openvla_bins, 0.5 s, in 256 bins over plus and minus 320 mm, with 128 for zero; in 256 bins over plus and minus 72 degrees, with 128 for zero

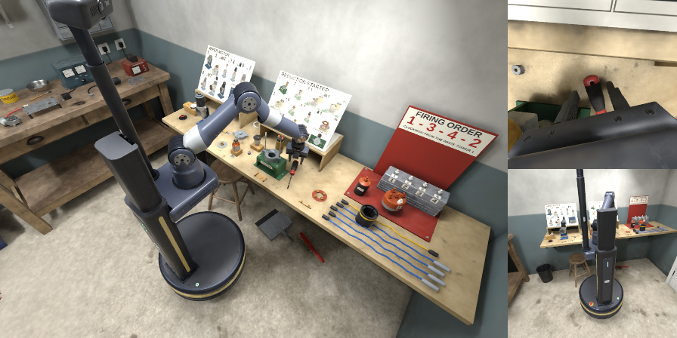R 232 -46 1287, 6 55 83, 94 24 -23, 53. Base. Camera 1771, 0 -69 -73

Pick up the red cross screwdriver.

129 134 138 128 128 128 102 128 128 128
